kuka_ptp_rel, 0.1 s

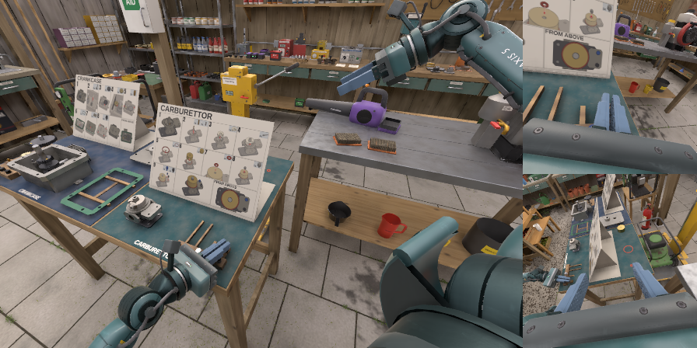R joints 138 89 -111 85 -55 74 -39, 470 -473 374, 64 52 -57, 62 -78 -2, 74. L joints 21 18 -54 98 -121 23 -32, 433 -114 33, 39 -89 -24, -92 -40 0, 4. Torso joints 434. Base. Camera 105 -42 512, 69 -39 -61, -49 -87 0

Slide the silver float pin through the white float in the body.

L: PTP_REL {A1 -0.12, A2 -0.12, A3 0.97, A4 1.27, A5 -1.29, A6 1.50, A7 1.40}
L: GRIP(0.0)
